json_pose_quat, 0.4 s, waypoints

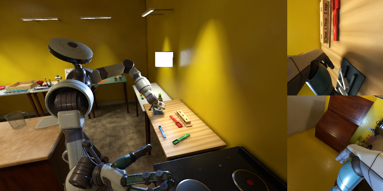R 375 -685 476, 98 12 16, 8 -97 22, 119, tips 21 -14 152, 30 130 154, 6 130 155. L 716 298 67, 4 77 -64, -94 24 23, 60, tips 21 -3 153, 21 -113 155, 8 -54 93. Base. Camera 296 -957 818, 18 89 -41, 97 -22 -5
{"right": {"position": [0.375, -0.685, 0.476], "rotation": [0.040, 0.640, 0.111, 0.759], "gripper": 0.119, "thumb": [0.021, -0.014, 0.152], "index": [0.030, 0.130, 0.154], "middle": [0.006, 0.130, 0.155]}, "left": {"position": [0.716, 0.298, 0.067], "rotation": [0.261, -0.516, 0.744, 0.336], "gripper": 0.060, "thumb": [0.021, -0.003, 0.153], "index": [0.021, -0.113, 0.155], "middle": [0.008, -0.054, 0.093]}, "base": [0.000, 0.000, 0.000]}

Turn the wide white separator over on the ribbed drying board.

{"left": {"position": [0.717, 0.303, 0.060], "rotation": [0.260, -0.517, 0.744, 0.335], "gripper": 0.059, "thumb": [0.021, -0.004, 0.153]}}
